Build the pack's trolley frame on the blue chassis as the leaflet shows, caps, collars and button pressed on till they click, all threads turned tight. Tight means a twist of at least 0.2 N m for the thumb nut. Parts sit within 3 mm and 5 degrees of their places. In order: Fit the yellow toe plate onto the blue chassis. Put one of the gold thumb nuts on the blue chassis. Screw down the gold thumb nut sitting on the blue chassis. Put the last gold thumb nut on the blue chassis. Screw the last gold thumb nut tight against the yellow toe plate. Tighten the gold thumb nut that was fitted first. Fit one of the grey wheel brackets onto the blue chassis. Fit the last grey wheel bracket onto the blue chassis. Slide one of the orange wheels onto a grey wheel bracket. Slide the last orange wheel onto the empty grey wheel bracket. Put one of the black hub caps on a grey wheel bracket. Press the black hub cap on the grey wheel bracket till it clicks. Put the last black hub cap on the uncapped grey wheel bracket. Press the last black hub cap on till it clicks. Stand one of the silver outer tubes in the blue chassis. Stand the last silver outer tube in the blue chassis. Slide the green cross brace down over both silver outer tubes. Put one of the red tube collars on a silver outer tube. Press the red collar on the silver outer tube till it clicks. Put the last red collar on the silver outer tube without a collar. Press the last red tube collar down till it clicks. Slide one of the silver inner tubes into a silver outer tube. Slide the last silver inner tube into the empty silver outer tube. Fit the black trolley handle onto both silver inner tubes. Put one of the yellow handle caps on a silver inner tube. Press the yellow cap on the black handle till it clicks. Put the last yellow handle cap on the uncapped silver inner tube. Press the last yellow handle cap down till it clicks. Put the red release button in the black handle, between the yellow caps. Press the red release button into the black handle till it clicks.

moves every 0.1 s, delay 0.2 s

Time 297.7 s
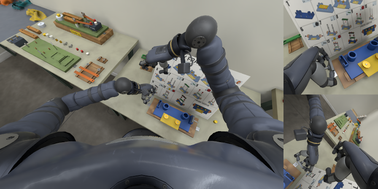C563 R512588323502599511404499528031t516515607i516578608m506543574r490540566l478539559e590594298 L513633309534588468443492418022t515479606i517428608m506455564r490457556l478459551e406605285 E500563

L520500492488493494500
L515500495492495496500
L507500498496498498500
hold
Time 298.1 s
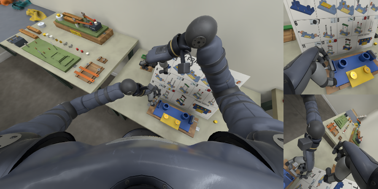C563 R512588323502599511404499528031t516515607i516578608m506543574r490540566l478539559e590594298 L523633305548576456452481414022t515479606i517428608m506455564r490457556l478459551e412611283 E500563

hold
hold
L501501499498499500500
L501502499496498500500
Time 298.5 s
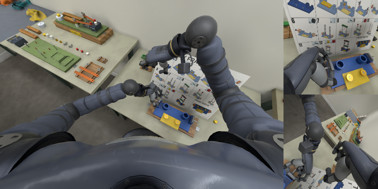C563 R512588323502599511404499528031t516515607i516578608m506543574r490540566l478539559e590594298 L525633305550574454453479414022t515479606i517428608m506455564r490457556l478459551e414612282 E500563

L501503499
L500504500
L500505500
L500504500
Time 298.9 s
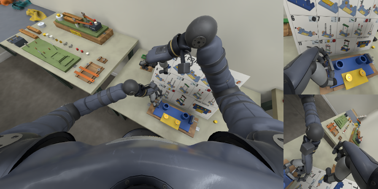C563 R512588323502599511404499528031t516515607i516578608m506543574r490540566l478539559e590594298 L525633304551572453455476414022t515479606i517428608m506455564r490457556l478459551e414612282 E500563

L501502499
L503501499500500499500
L504501501503500498500
L503501503505500497500
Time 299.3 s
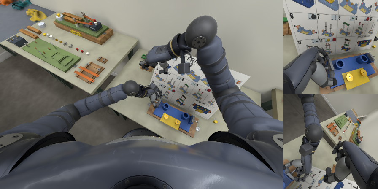C563 R512588323502599511404499528031t516515607i516578608m506543574r490540566l478539559e590594298 L526635304551572453454476414022t515479606i517428608m506455564r490457556l478459551e415613281 E500563

L502500504506500497500
L502501504507500496500
L501502502507500496500
L499504499507499496500
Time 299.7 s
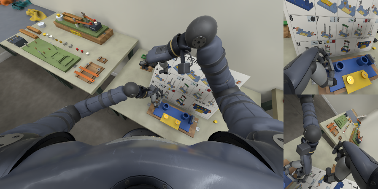C563 R512588323502599511404499528031t516515607i516578608m506543574r490540566l478539559e590594298 L527635305553573456454481413022t515479606i517428608m506455564r490457556l478459551e415614280 E500563

L499505498508499496500t499496499i501506498
L499506499507500496500t499497499i501505498m500500499
L498506499505500497500t499496499i501506498
L498506499503500498500t500496499i501505498
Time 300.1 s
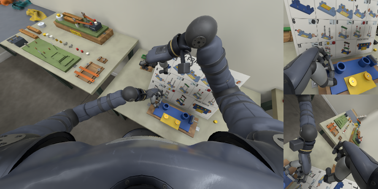C563 R512588323502599511404499528031t516515607i516578608m506543574r490540566l478539559e590594298 L527637306558574466453495412022t515479606i517428608m506455564r490457556l478459551e412616275 E500563

L500506499502500499500
L500506500
L500505500e498498501
L500503500m500500501
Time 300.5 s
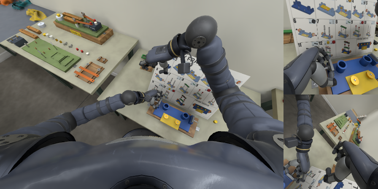C563 R512588323502599511404499528031t516515607i516578608m506543574r490540566l478539559e590594298 L527639305560574470453502412022t514479607i517429607m506455563r490457556l478459551e411617272 E500563

L500501500
hold
hold
Lt500497499i500503499
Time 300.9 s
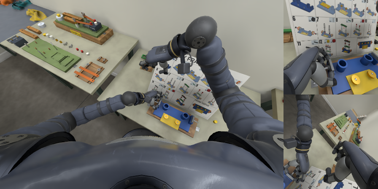C563 R512588323502599511404499528031t516515607i516578608m506543574r490540566l478539559e590594297 L527641305560574470453502412022t514479607i517429607m506455564r490457556l478459551e410616272 E500563

Lt500499500i500501500
L500500500500501500500t500501500i500499500
Lt500502500i500498500
L500500500501501499500t499504500i500497500
L499499500t499504501i500496500
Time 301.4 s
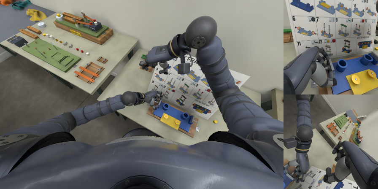C563 R512588323502599511404499528031t516515607i516578608m506543574r490540566l478539559e590594297 L527641305560574469453502412023t514479607i517427607m506455564r490457556l478459551e410616272 E500563

L495491502500500500500t500504500i499496500m500501504r500502504l500501503
L491483504499499501500t501502500m500500506r500501503
L490480505t502501500m500500506r500503504l501503504
L491482505m500500506r500501505l501501505
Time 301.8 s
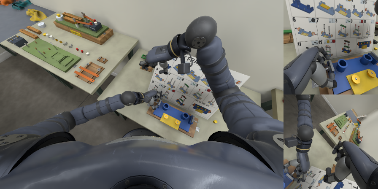C563 R512588323502599511404499528031t516515607i516578608m506543574r490540566l478539559e590594297 L526641305560574469452503412029t514483607i517424607m506455564r490457556l478459551e409615273 E500563

L494489503t501500500
Lm500501503r500500504
Lm500500502l500500502
Lr500500502
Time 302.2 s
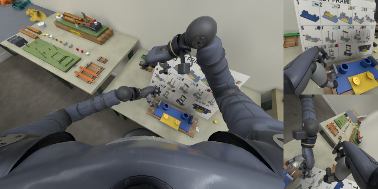C563 R512588323502599511404499528031t516515607i516578608m506543574r490540566l478539559e590594297 L522633308560574469453502412031t516485607i516422607m506456572r490460563l479461558e406613275 E500563

hold
Rt500499503i499503505
Rt502492512i498512514
Rt502482516i499521516
Rt499476512i501522510
Rt498481504i501513502
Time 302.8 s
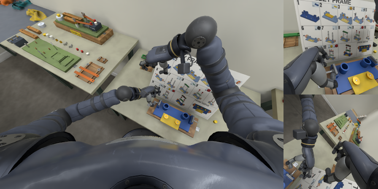C563 R512588323502599511404499528032t516515609i515580611m506543574r490540566l478539559e590594297 L522633308560574469453502412031t516485607i516422607m506456574r490460566l479461560e406613275 E500563

Rt498491500i501506499
Rt499496499
Ri500501500
hold
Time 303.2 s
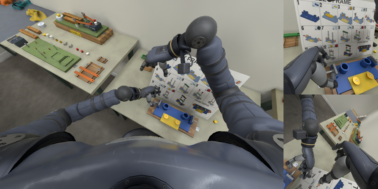C563 R512588323502599511404499528070t516489623i515605624m506543574r490540566l478539559e590594297 L522633308560574469453502412031t516485607i516422607m506456574r490460566l479461560e406613275 E500563

L494496503500501501500
L485489509501503502500
L473482514502505504500
L464477517502506506500
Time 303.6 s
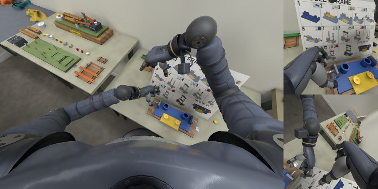C563 R512588323502599511404499528072t515488623i515606624m506543574r490540566l478539559e590594298 L520631309559574469452502412031t516485607i516422607m506456574r490460566l479461560e405612276 E500563

L460474516502506507500
L458473514501506507500
L457472511501506507500
L456473509501506507500
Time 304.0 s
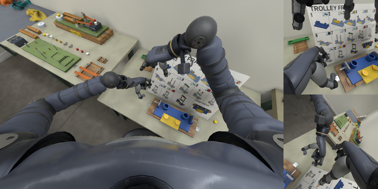C563 R512588323502599511404499528072t515488623i515605624m506543574r490540566l478539559e590594297 L507623315551580467446500416031t516485607i516422607m506456574r490460566l479461560e394599282 E500563

L456474507502505507500
L456475505502504507500
L455475503502504507500
L455476502502504507500
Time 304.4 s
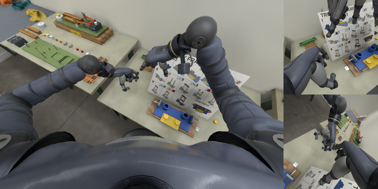C563 R512588323502599511404499528072t515488623i515605624m506543574r490540566l478539559e590594297 L485610319538586466439496421031t516485607i516422607m506456574r490460566l479461560e382584281 E500563

L454477501503503507500
L454477500503502507500
L454477499504502507500
L453478499505502506500
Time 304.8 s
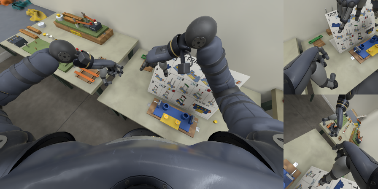C563 R512588323502599510404499528072t515488623i515605624m506543574r490540566l478539559e590594297 L467601320529590468436493424031t516485607i516422607m506456574r490460566l479461560e371571273 E500563

L453480499506501506500
L453481498507501507500
L452480497509500508500
L452480496510500507500
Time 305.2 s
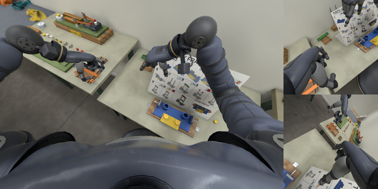C563 R512588323502599510404499528072t515488623i515605624m506543574r490540566l478539559e590594297 L443591320518595476435493424031t516485607i516422607m506456574r490460566l479461560e364560260 E500563

L453482494511500507500
L454482492511500508500e499468452
L462484491509500507500
L472488492507500505500
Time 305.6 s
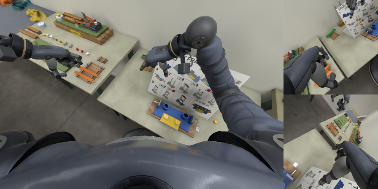C563 R512588323502599510404499528072t515488623i515605624m506543574r490540566l478539559e590594297 L422582318507599491436498423031t516485607i516422607m506456574r490460566l479461560e360546241 E500563

L483494495504500504500
hold
hold
hold
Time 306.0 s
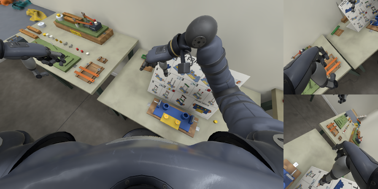C563 R512588323502599511404499528072t515488623i515605624m506543574r490540566l478539559e590594298 L411578316500600500436500423031t516485607i516422607m506456574r490460566l479461560e361537227 E500563

L500500500
B500500499
B498500491
B495500477
B492500461
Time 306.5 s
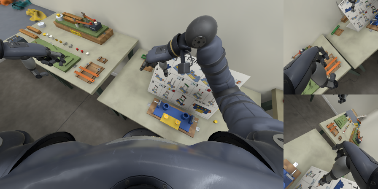C563 R512588323502599511404499528072t515488623i515605624m506543574r490540566l478539559e590594298 L411578316500600500436500423031t516485607i516422607m506456574r490460566l479461560e361537227 E500563

R502500499 L502499500 B489500449
R502500499 B487501439
B486501431
L501500500 B485501428
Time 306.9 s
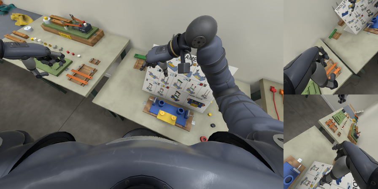C563 R512588323502599510404499528072t515488623i515605624m506543574r490540566l478539559e590594297 L411578316500600500436500423031t516485607i516422607m506456574r490460566l479461560e361537227 E500563

R501500500 B485501429
B486501432
B487501438
B489501447
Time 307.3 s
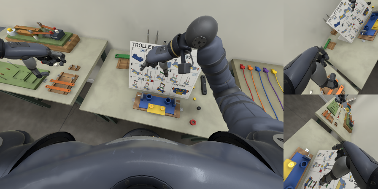C563 R512588323502599510404499528072t515488623i515605624m506543574r490540566l478539559e590594297 L411578316500600500436500423031t516485607i516422607m506456574r490460566l479461560e361537227 E500563

R499500500 B491501460
L499500500 B494500474
R498500500 B497500489
L498500499
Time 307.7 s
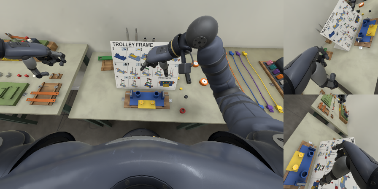C563 R512588323502599511404499528072t515488623i515605624m506543574r490540566l478539559e590594297 L411578316500600500436500423031t516485607i516422607m506456574r490460566l479461560e361537228 E500563

hold
hold
hold
R511505506500502500500t500508501i500497501
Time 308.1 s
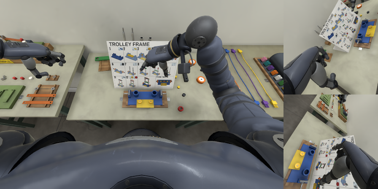C563 R512588323502599511404499528072t515488623i515605624m506543574r490540566l478539559e590594297 L411578316500600500436500423031t516485607i516422607m506456574r490460566l479461560e361537227 E500563

R522512514499504500500t500515502i500489502
R533518518499506499500t500509501i500489501
R539522519500507499500t500506500i500494500
R542524518502508499500t500503500i500496500
